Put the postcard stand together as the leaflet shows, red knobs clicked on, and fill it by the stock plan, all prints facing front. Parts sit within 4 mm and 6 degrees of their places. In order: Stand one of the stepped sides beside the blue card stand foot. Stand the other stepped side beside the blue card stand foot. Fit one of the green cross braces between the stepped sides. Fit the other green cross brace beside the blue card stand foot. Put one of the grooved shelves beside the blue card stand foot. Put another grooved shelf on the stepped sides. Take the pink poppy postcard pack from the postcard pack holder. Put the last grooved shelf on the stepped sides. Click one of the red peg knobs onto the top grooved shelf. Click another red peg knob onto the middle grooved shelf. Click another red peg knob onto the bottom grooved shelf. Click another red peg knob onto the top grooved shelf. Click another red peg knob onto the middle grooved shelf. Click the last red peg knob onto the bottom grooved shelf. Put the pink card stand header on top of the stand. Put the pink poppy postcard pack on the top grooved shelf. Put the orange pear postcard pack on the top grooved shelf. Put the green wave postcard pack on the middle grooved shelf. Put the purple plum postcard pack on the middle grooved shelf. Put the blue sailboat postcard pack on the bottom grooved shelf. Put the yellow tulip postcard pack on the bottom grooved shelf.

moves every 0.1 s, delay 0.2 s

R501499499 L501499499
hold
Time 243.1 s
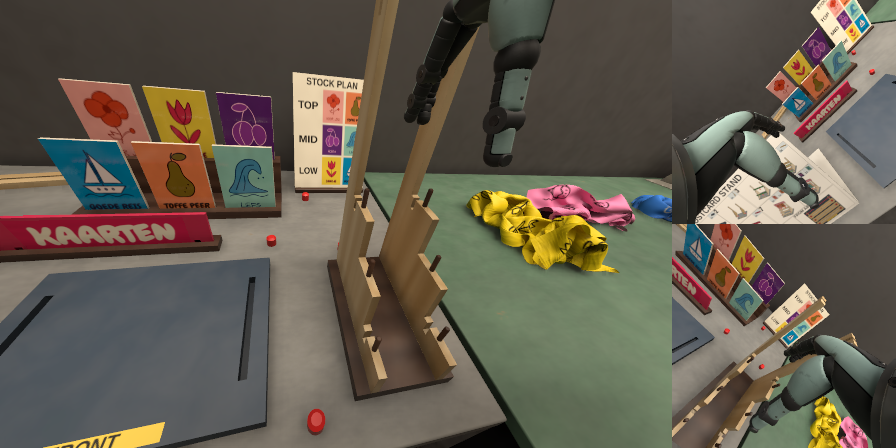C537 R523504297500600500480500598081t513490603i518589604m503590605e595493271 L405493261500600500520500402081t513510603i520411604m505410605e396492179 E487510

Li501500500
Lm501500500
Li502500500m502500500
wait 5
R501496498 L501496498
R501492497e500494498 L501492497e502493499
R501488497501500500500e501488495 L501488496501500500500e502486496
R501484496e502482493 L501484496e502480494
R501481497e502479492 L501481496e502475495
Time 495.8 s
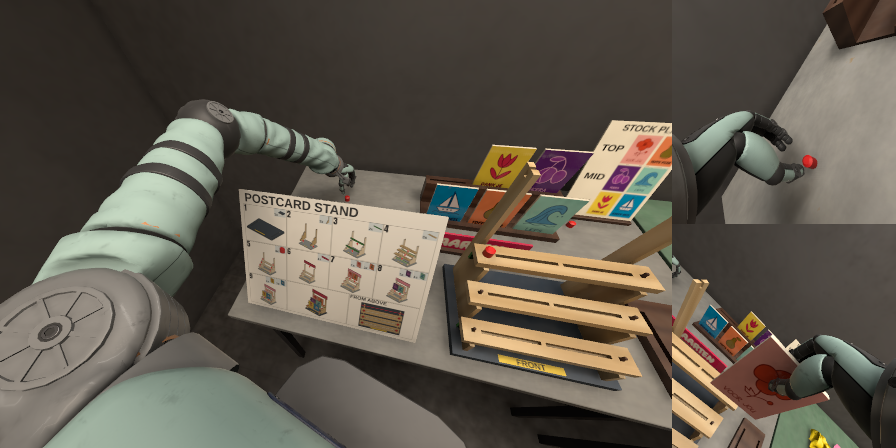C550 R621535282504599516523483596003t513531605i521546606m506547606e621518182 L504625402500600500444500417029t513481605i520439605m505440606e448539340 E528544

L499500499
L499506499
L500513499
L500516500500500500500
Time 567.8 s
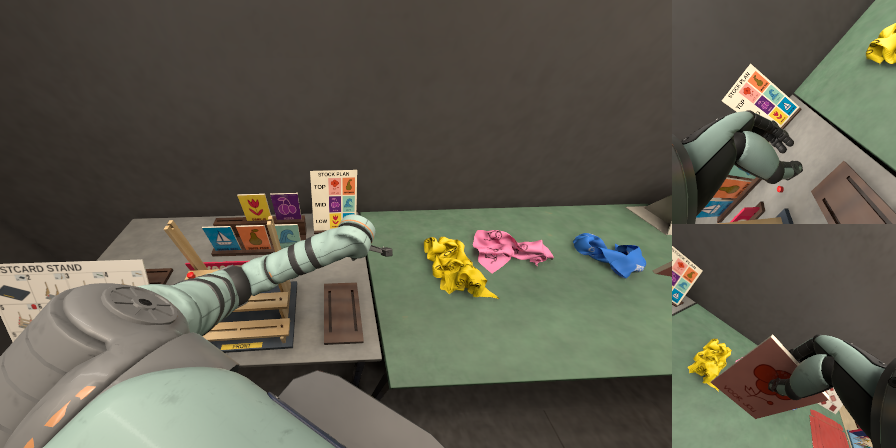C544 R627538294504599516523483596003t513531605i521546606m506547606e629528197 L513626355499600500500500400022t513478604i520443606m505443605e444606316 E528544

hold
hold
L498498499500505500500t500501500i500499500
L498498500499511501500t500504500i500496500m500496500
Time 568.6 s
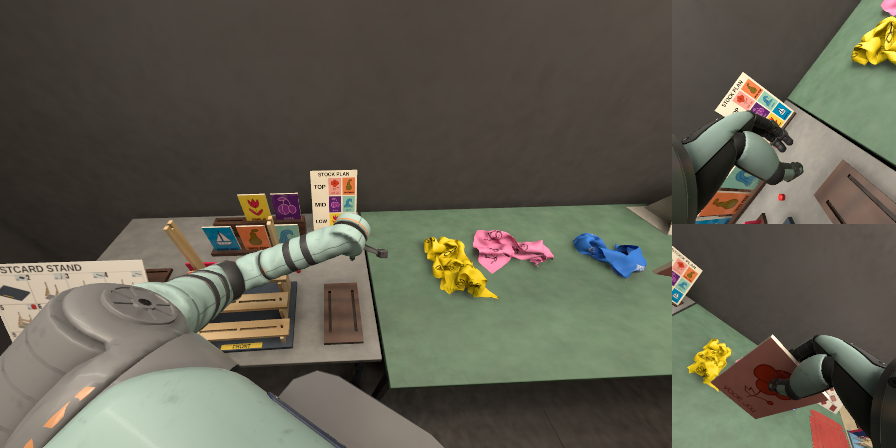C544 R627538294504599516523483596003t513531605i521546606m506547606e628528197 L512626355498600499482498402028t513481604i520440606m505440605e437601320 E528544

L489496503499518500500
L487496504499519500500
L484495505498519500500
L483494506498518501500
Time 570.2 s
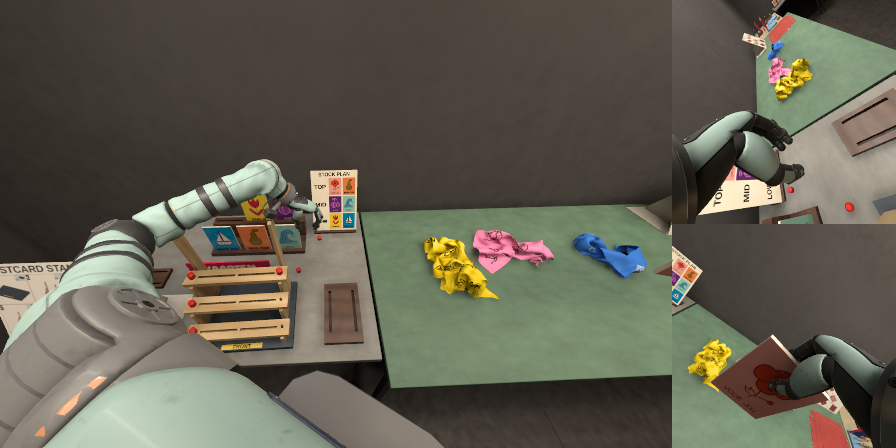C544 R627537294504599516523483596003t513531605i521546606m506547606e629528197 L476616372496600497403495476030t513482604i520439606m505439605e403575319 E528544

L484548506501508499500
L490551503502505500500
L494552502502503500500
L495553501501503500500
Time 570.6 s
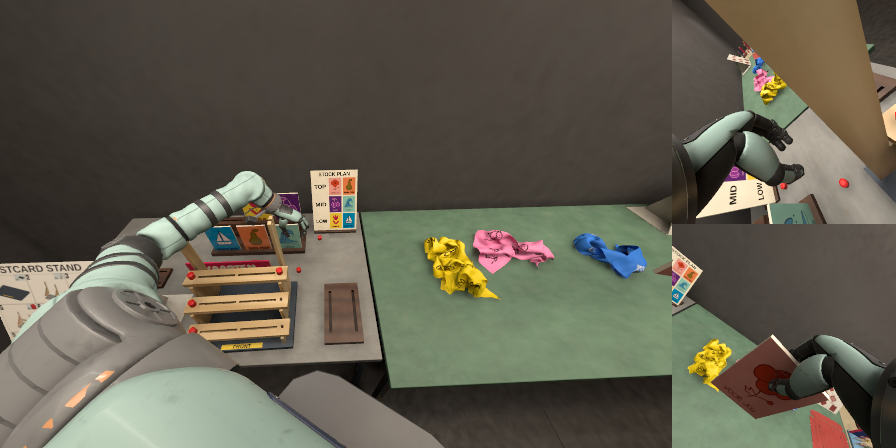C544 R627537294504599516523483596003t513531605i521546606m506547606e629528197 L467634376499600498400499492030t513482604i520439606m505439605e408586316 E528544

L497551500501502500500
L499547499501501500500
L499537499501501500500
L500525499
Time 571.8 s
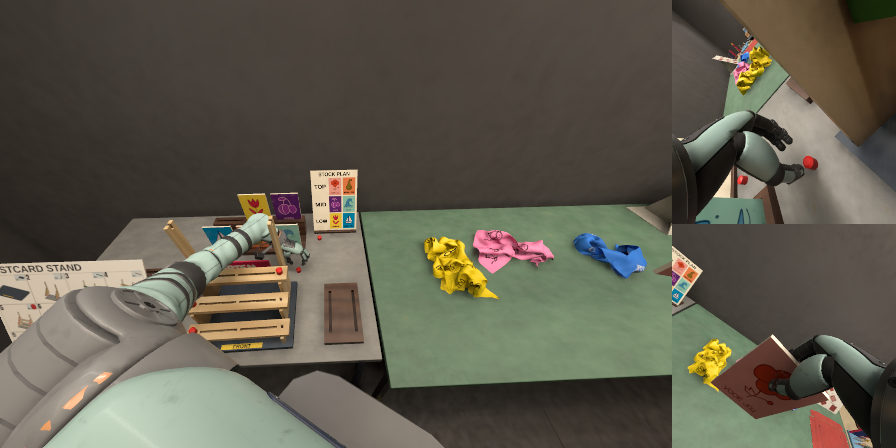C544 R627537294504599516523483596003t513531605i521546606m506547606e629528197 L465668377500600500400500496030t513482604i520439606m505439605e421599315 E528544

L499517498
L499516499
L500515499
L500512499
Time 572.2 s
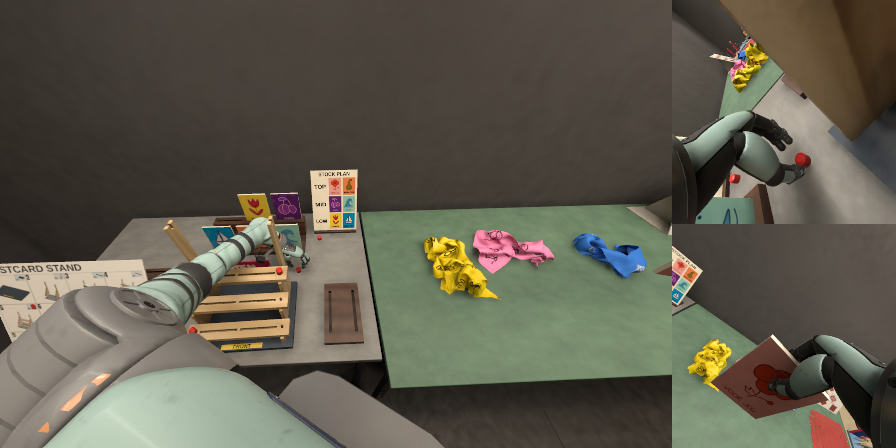C544 R627537294504599516523483596003t513531605i521546606m506547606e629528197 L464674377499600500400499497030t513482604i520439606m505439605e426601315 E528544

L500506499
L499501499
hold
hold
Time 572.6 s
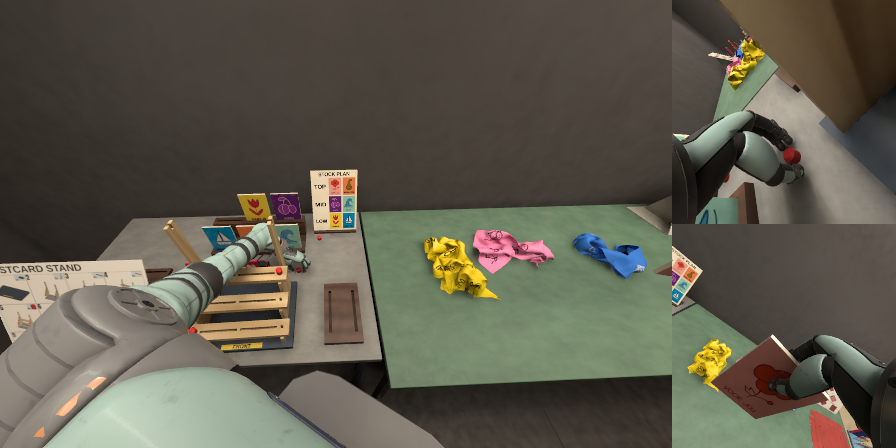C544 R627537294504599516523483596003t513531605i521546606m506547606e629528197 L464679376499600500400499497030t513482604i520439606m505439605e429602316 E528544

Lt500495500i500506500m500505500
hold
Li500507499m500505500
Lt500496500i500507499m500505500
Lt500496500i500506500m500505500
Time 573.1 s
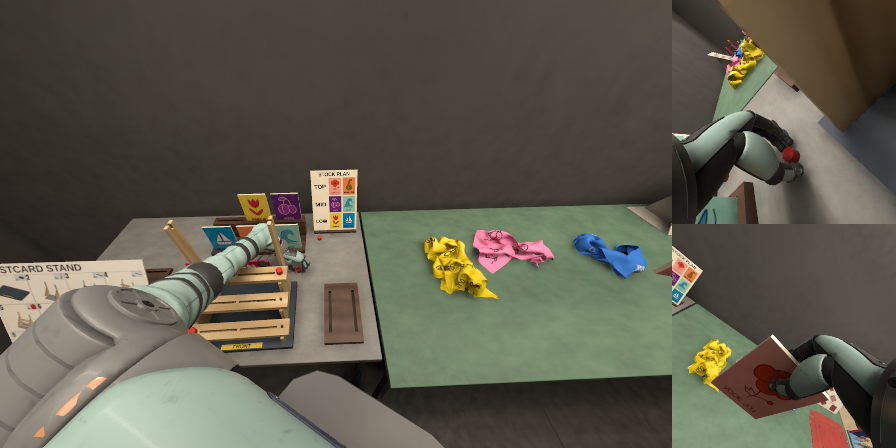C544 R627537294504599516523483596003t513531605i521546606m506547606e629528197 L464679376499600500400499497022t513478604i520444606m505443605e429602316 E528544

Lm500505500
Lt500496500i500505500m500505500
Lt500501500i500500499m500505500
Lt500499500i500501500m500501500
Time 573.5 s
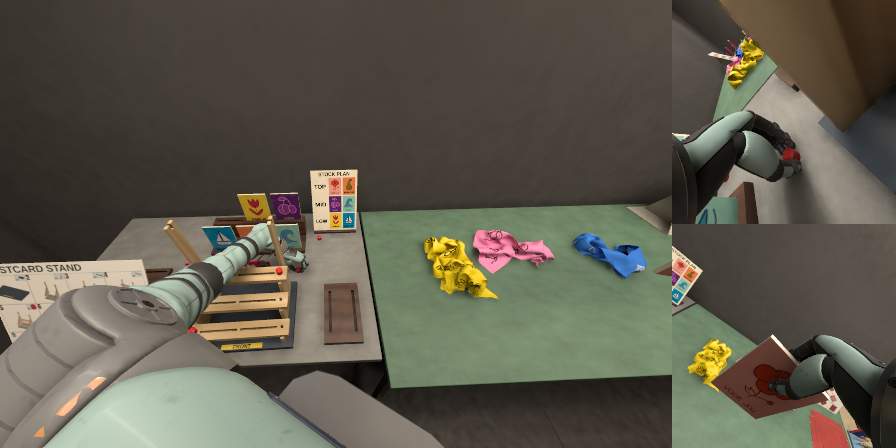C544 R627537294504599516523483596003t513531605i521546606m506547606e629528197 L464679376499600500400499497014t513475605i520450606m505448605e429602316 E528544

Lt500494499i499503499m500501499
Lt501489497i499506499m500502498
Lt500493498i499504499m500501499
L500496499m500502499
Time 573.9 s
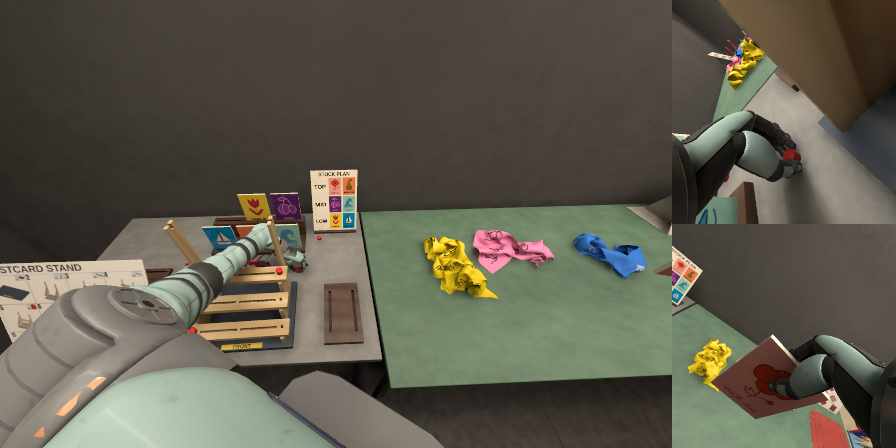C544 R627537294504599516523483596003t513531605i521546606m506547606e629528197 L464679376499600500400499497012t513475605i520451606m505450605e429602316 E528544

L500491500i499504499m500503499
L499486499t501494498
L499482499i499505498
L499481499500501500500t501493498
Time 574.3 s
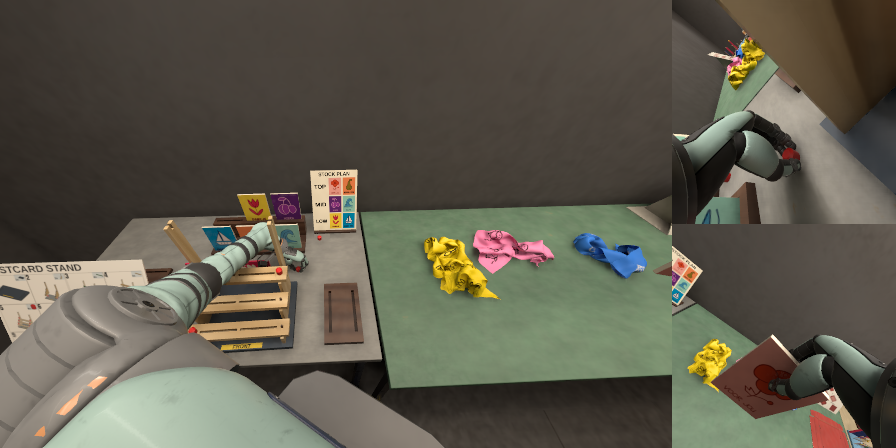C544 R627537294504599516523483596003t513531605i521546606m506547606e629528197 L464677377499600500400499496011t513474604i520451606m505450605e426601315 E528544

L499481499
L500486499
L500493499
Lt500492498
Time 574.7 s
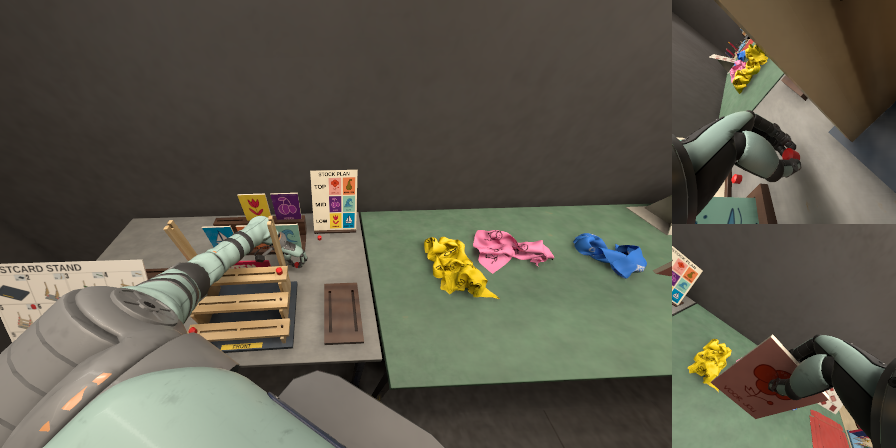C544 R627537294504599516523483596003t513531605i521546606m506547606e629528197 L464669377499600500400499497011t513474604i520451605m505450605e421599314 E528544

hold
hold
Lt501492498m500503499
hold
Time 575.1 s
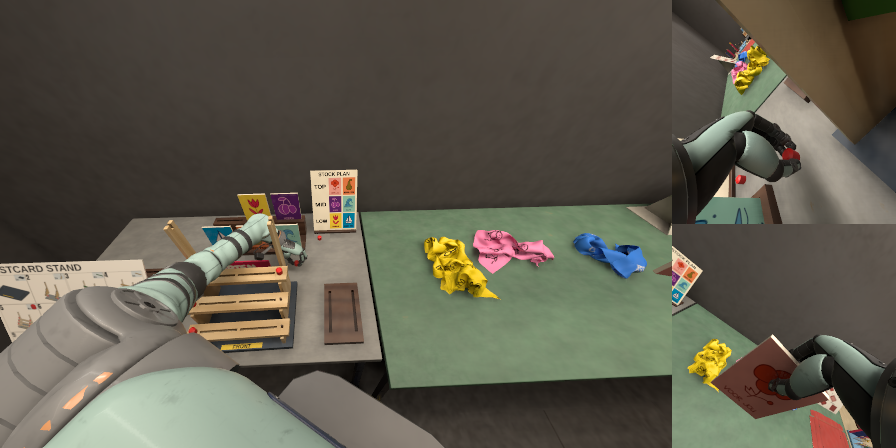C544 R627537294504599516523483596003t513531605i521546606m506547606e629528197 L464669377499600500400499497011t513474604i520451605m505450605e421599314 E528544

L500499499
Lt501491498
hold
L500498499m500504498
Li499505498
L499497499
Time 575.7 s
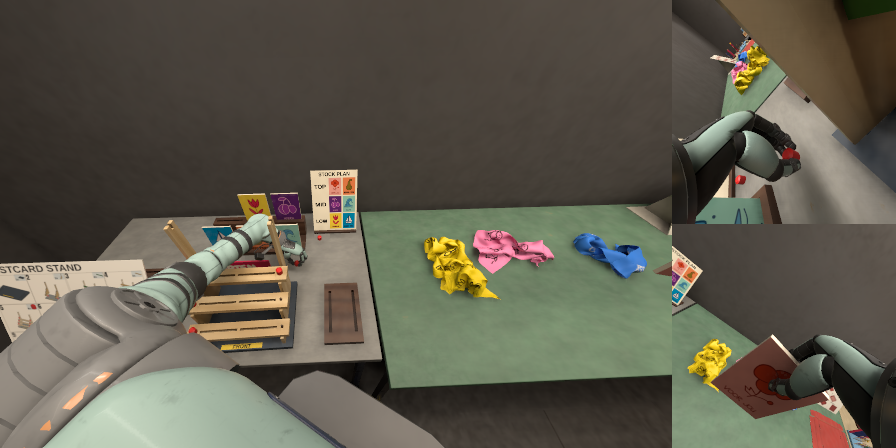C544 R627537294504599516523483596003t513531605i521546606m506547606e629528197 L464669377499600500400499497011t513474604i520451605m505450605e421599314 E528544

L495489497497503500500
L491478496494507500500
L485465494493508499500
L479455491493507499500
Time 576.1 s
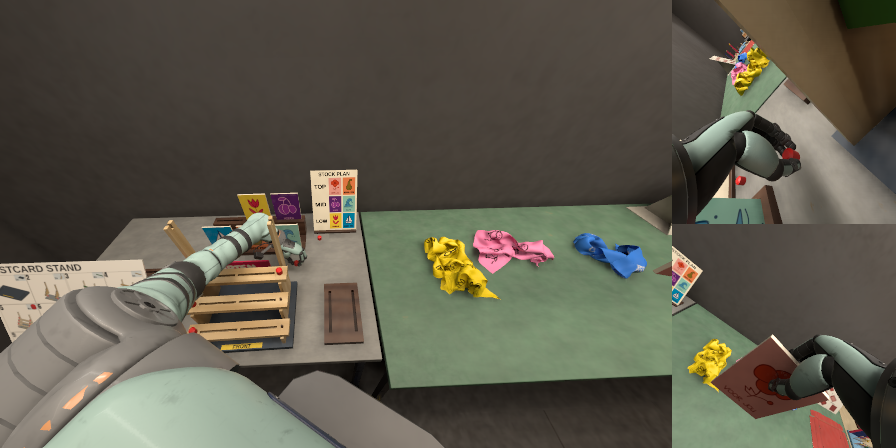C544 R627537294504599516523483596003t513531605i521546606m506547606e629528197 L463665376499600496400499501010t513474604i520451605m505450605e419597316 E528544

L475452489493506499500
L473452488494505499500
L472452487495504499500
L471454485495504499500
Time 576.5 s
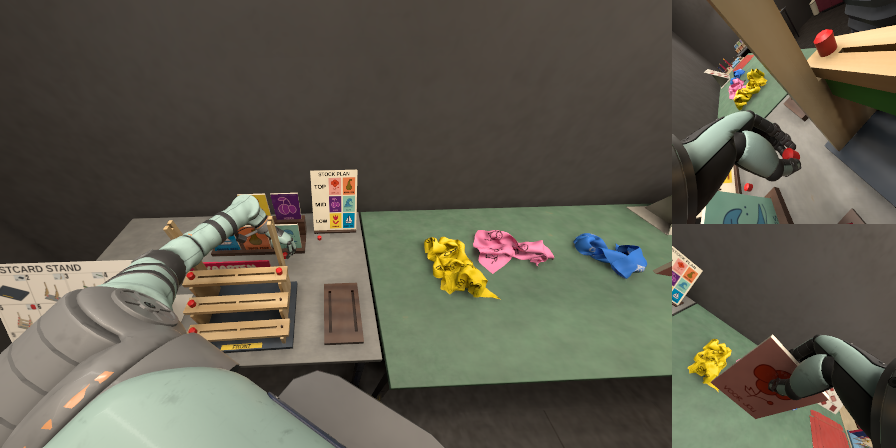C544 R627537294504599516523483596003t513531605i521546606m506547606e629528197 L454646372499599487401500511010t513474604i520451605m505450605e408587316 E528544

L471456482495503498500
L472459477496502497500
L480468466497500495500
L491480456498498494500
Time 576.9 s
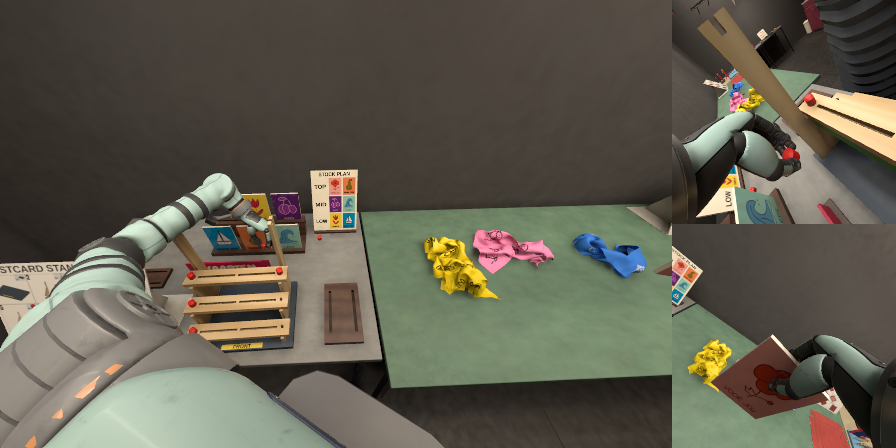C544 R627537294504599516523483596003t513531605i521546606m506547606e629528197 L441627365500598481401503516010t513474604i520451605m505450605e395574310 E528544

L508496453500496493500
L522509454502494493500
L530517458503493493500
L533521463505492493500
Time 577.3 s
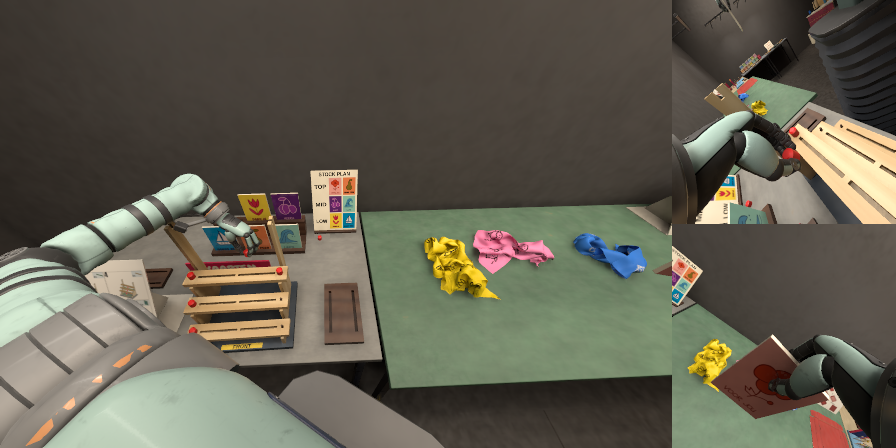C544 R627537294504599516523483596003t513531605i521546606m506547606e629528197 L441622347509598482401512512010t513474604i520451605m505450605e384572294 E528544

L532527471506490492500
L528531479507490491500
L518529488507492493500
L508523496505494495500
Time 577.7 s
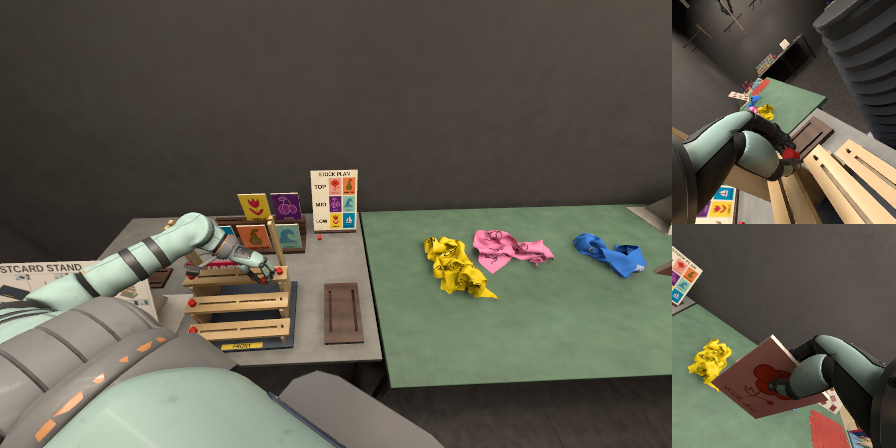C544 R628537294504599516523483596003t513531605i521546606m506547606e629528198 L455633333522597491402522500010t513474604i520451605m505450605e385587278 E528544

L502512500502496497500
hold
hold
hold
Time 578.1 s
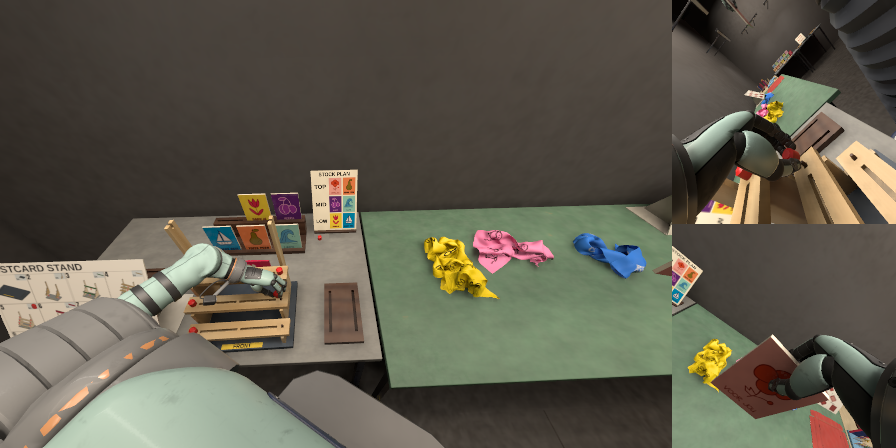C544 R628537294504599516523483596003t513531605i521546606m506547606e629528198 L459641332528596499404528494010t513474604i520451605m505450605e389593272 E528544

hold
hold
L501500499503500503500
L502501498505500505500
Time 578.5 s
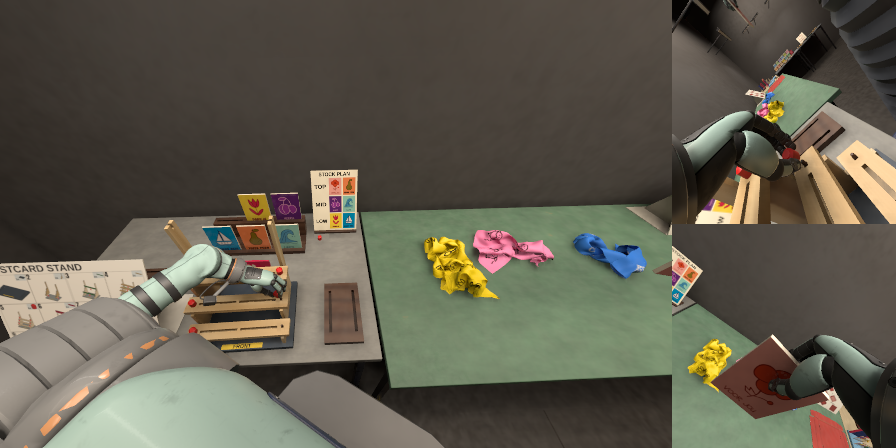C544 R628537294504599516523483596003t513531605i521546606m506547606e629528198 L459641332528596499404528494010t513474604i520451605m505450605e389593272 E528544

L502501497505499506500
L502500497505499507500
L502501498506499507500
L502501498506500506500
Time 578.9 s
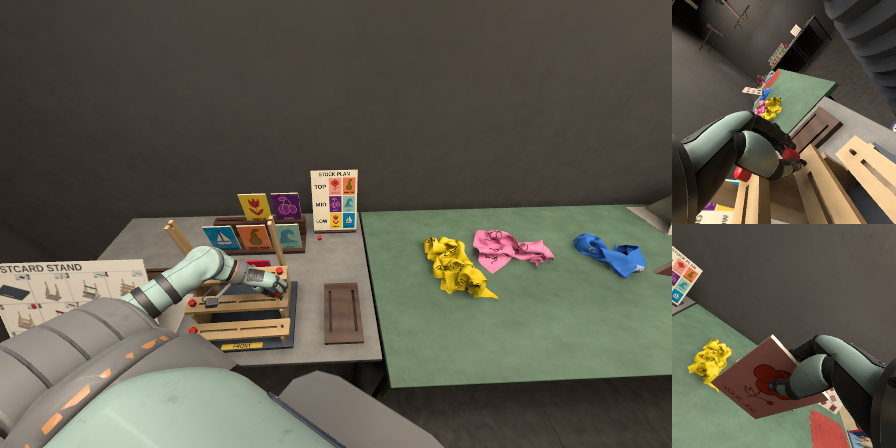C544 R628537294504599516523483596003t513531605i521546606m506547606e629528198 L459642331521598506402521495010t513474604i520451605m505450605e388593271 E528544

L502501497505500506500
L501501497505499506500
L501501498506499506500
L502501498506499506500
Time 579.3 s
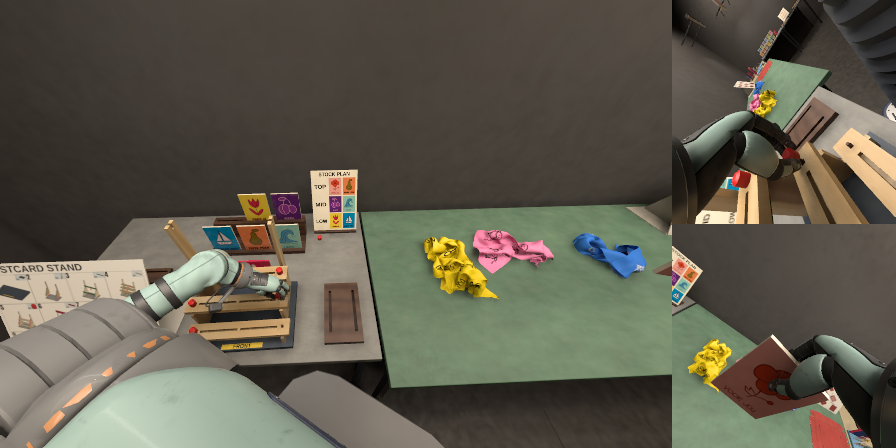C544 R628537294504599516523483596003t513531605i521546606m506547606e629528198 L460643330511598514401511496010t513474604i520451605m505450605e388593269 E528544

L502500497505499506500
L501500498504499505500
L501502499502500503500
L500502500
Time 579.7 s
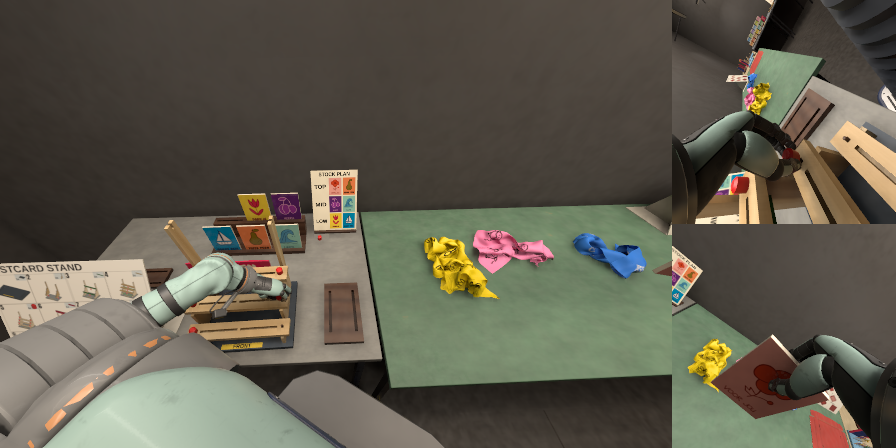C544 R628537294504599516523483596003t513531605i521546606m506547606e629528198 L461644330502597522400503495010t513474604i520451605m505450605e389594268 E528544

L499501501
L499500502
L500500503
L500500503
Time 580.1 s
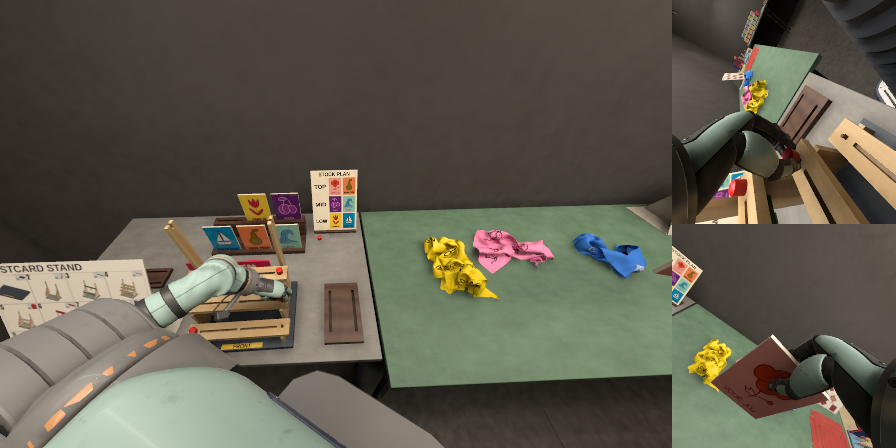C544 R628537294504599516523483596003t513531605i521546606m506547606e629528198 L461645330500597523400501495010t513474604i520451605m505450605e389595268 E528544

L500499500
L500499497
L500499499
L499499502499500500500
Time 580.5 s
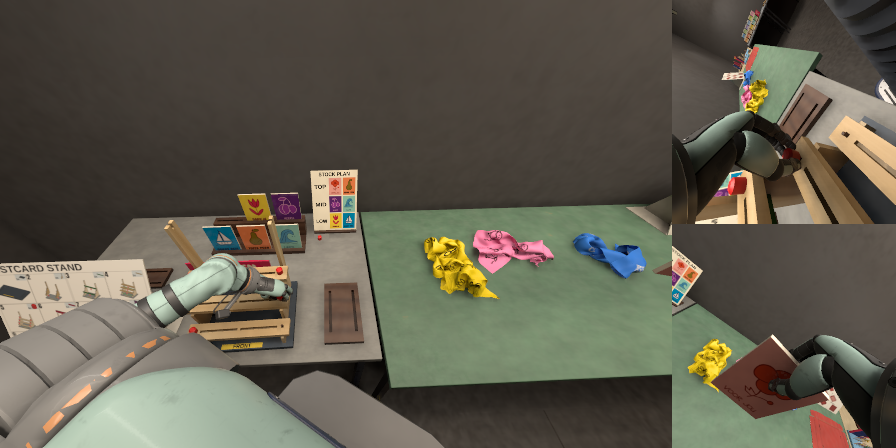C544 R628537294504599516523483596003t513531605i521546606m506547606e629528198 L461646331500597523400501495010t513474604i520451605m505450605e389595269 E528544

L499499502493500500500
L500499502487500499500
L500500503484500499500
L499501503484500499500
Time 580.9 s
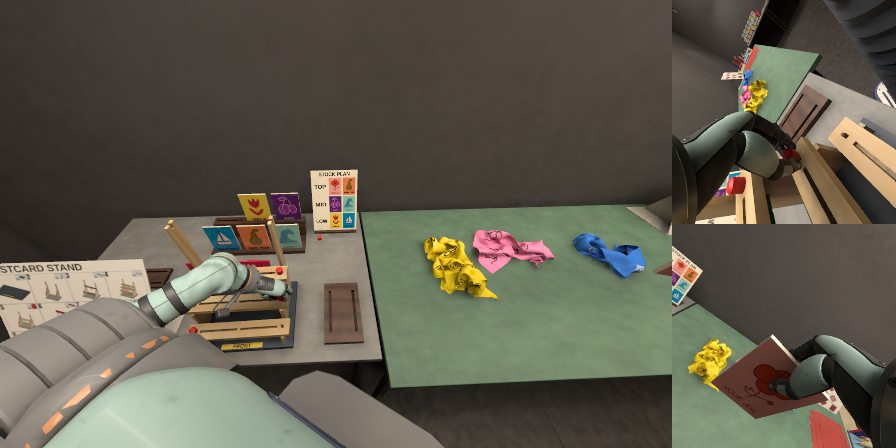C544 R628537294504599516523483596003t513531605i521546606m506547606e629528198 L461646331500599516400501495010t513474604i520451605m505450605e389593274 E528544

L499500502490500499500
hold
hold
L500498499500500500500
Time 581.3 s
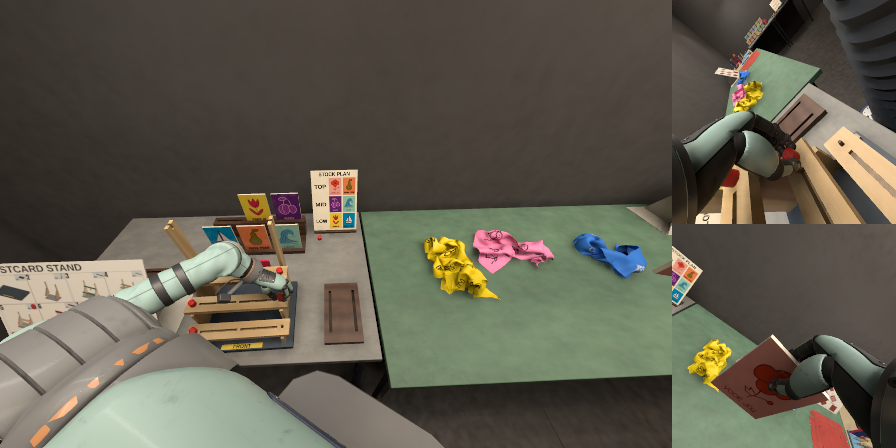C544 R628537294504599516523483596003t513531605i521546606m506547606e629528197 L461646331502600498400501495010t513474604i520451605m505450605e389591281 E528544

hold
Lt500493498i500503499m500502499
L499500500t500498500i500501500m500501500
L499501500t500501500i500499500m500499500
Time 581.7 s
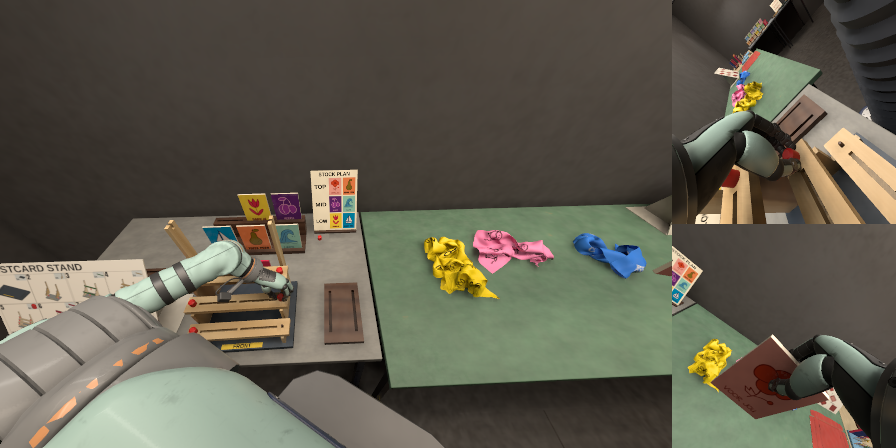C544 R628537294504599516523483596003t513531605i521546606m506547606e629528198 L461646332501600498400501495010t513474604i520451605m505450605e389591282 E528544

L500501500t500501500m500499500
Lt500502500i500498500m500498500
Lt500502500i500497500m500497500
L499497500t500505500i500493500m500494500e501501499
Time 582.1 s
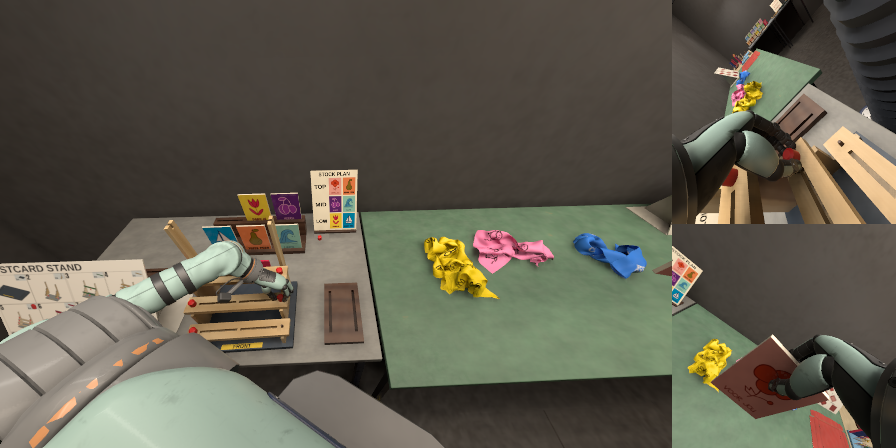C544 R628537294504599516523483596003t513531605i521546606m506547606e629528198 L461647332501600498400501495013t513476605i520450605m505449605e389591281 E528544

L499489499501500501500t500503500e498497499
L500483499502500502500
L500488499502500501500
Li500499500m500499500
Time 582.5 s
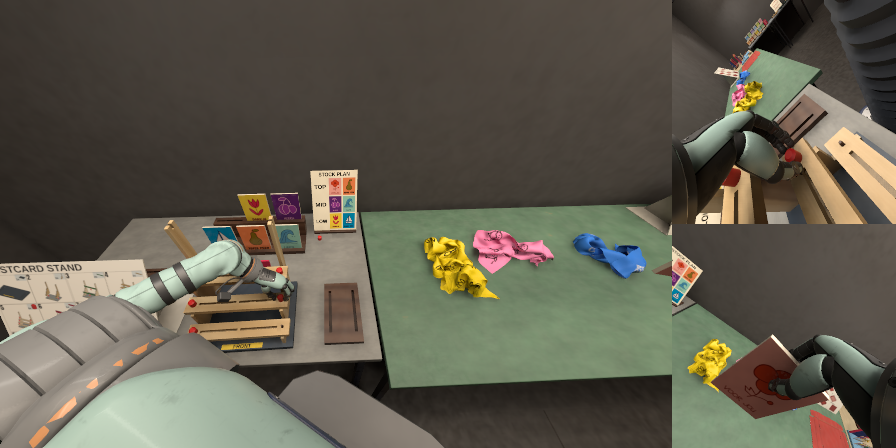C544 R628537294504599516523483596003t513531605i521546606m506547606e629528197 L461644332500600499400500495023t513479605i520444605m505444605e388590281 E528544

hold
hold
Lt500496500i500503500m500503500
Lt500494500i500505500m500505500
L499500500i500505500
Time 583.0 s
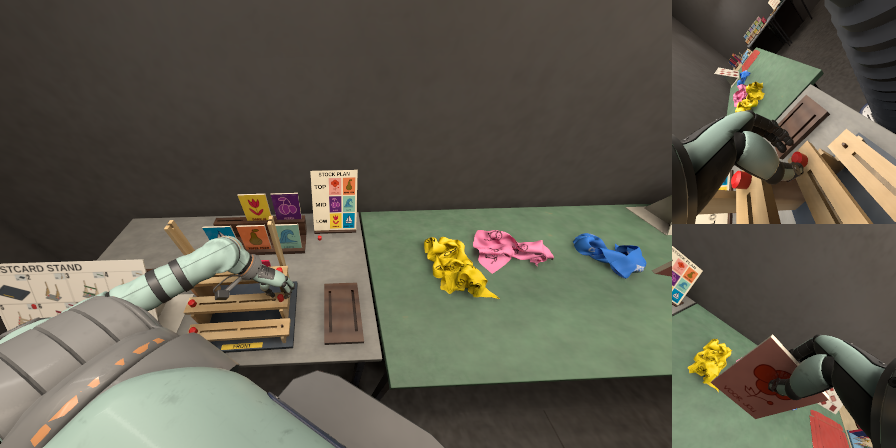C544 R628537294504599516523483596003t513531605i521546606m506547606e629528198 L461643332500600500400500495024t513479605i520443605m505442605e388589281 E528544

Lt500495500i500505500m500505500
L500501499t500495500i500505500m500505500
L500503499t500495500i500505500m500505500
L500505499t500495500i500506500m500505500
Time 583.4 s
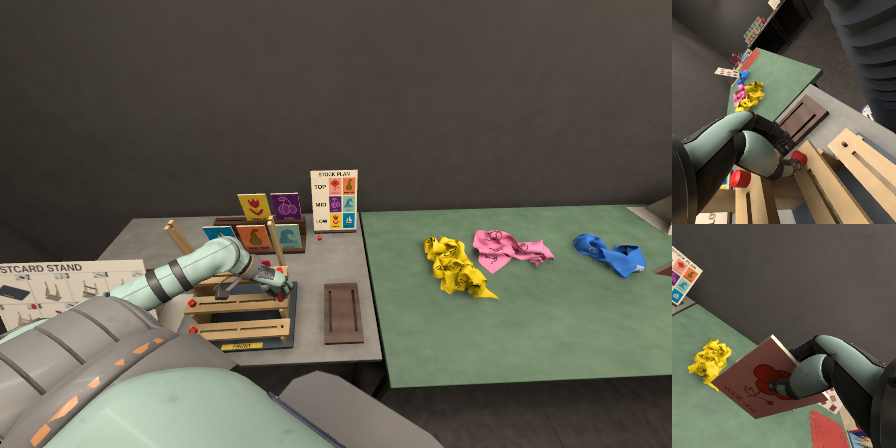C544 R628537294504599516523483596003t513531605i521546606m506547606e629528198 L460643332500600500400500495012t513473605i520448605m505448605e388590281 E528544

L500506499t500495500i500506500m500505500
L499507499t499500500i500506500m500500499
L499510499t500496499i499502499m500502499
Lt501491497i498503498m500504498
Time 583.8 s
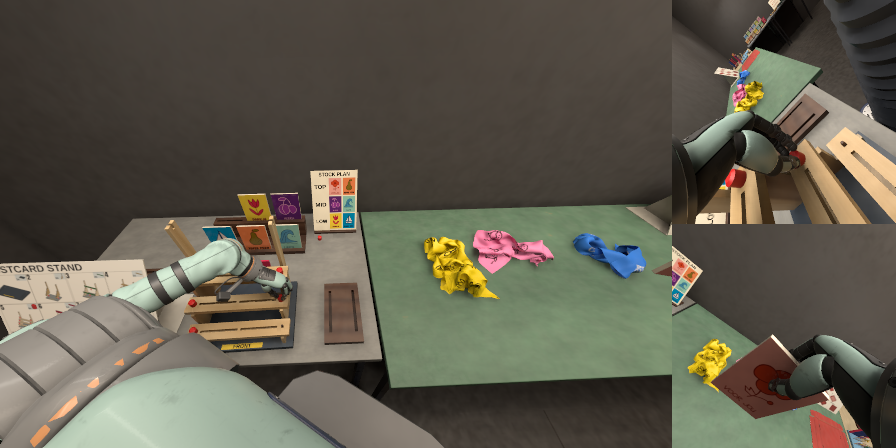C544 R628538294504599516523483596003t513531605i521546606m506547606e629528198 L461645332500600500400500495006t513471605i521454606m505452606e389591281 E528544

L498508500i498503498
L498503501i499502498
L498497501i500501498
L498497501
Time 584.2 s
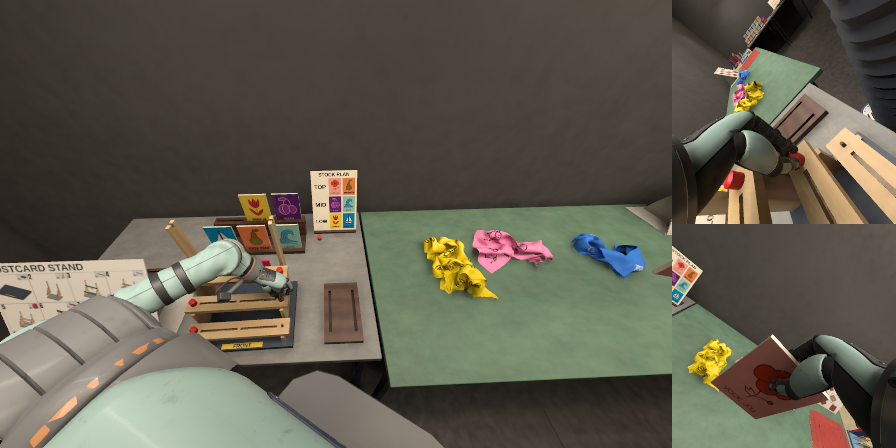C544 R627538294504599517523483596003t513531605i521546606m506547606e629528198 L461645332500600501400500495005t512471605i519456606m505452605e388591282 E528544

L499498500t501491498i500502498m499506498
Lt500494498
hold
L500498499
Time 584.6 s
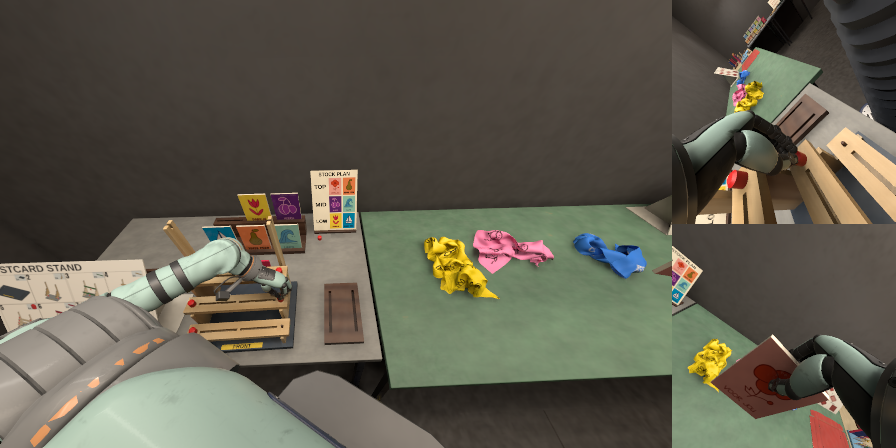C544 R628537294504599516523483596003t513531605i521546606m506547606e629528197 L461644332500600500400500495000t513466604i520457605m505454605e388590281 E528544

L499491499t500500499i500498500m500499499
L499483499t500508501i501492501m501492501
L499481500t500513502i500488501m501488501
L500484500t500512502i500489501
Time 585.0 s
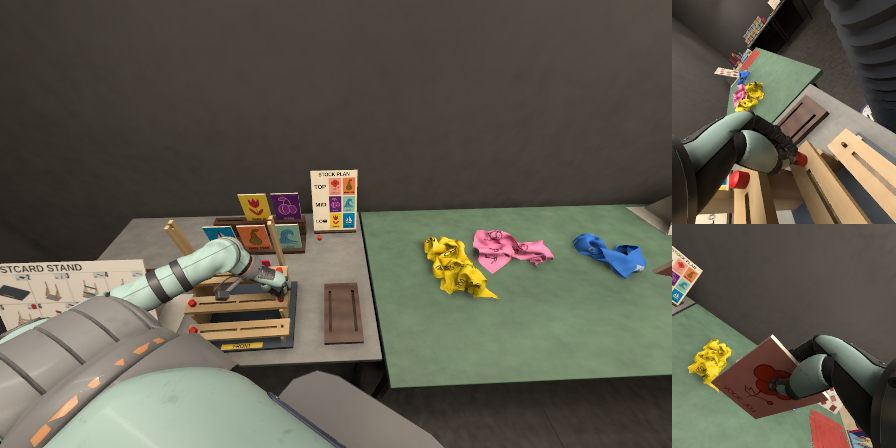C544 R628537294504599516523483596003t513531605i521546606m506547606e629528198 L460641332500600500400500495000t513465603i520456605m505455604e387587282 E528544

L500490499t500508501m500494500
Lt500504500
hold
hold
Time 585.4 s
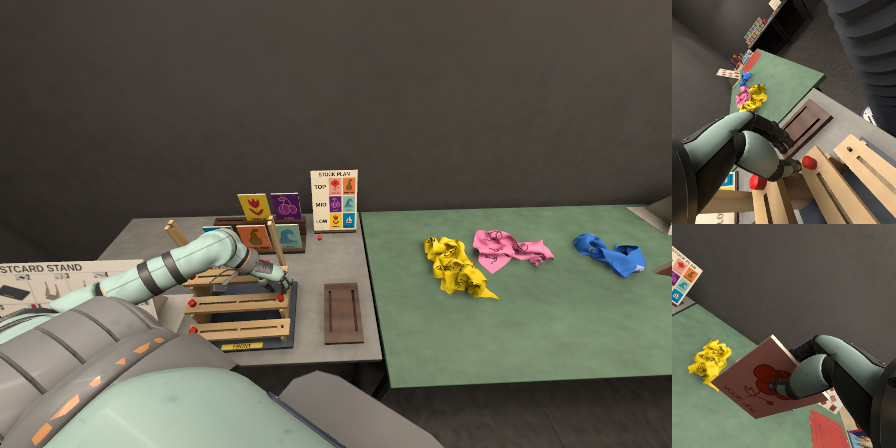C544 R628537294504599516523483596003t513531605i521546606m506547606e629528198 L461636332500600500400500495020t513477605i520444606m506444605e386585283 E528544

L496488500500496501500e496495497
L490478501501491503500e491486495
L481480501501487504500e488482488
L472485502501485504500e488484480
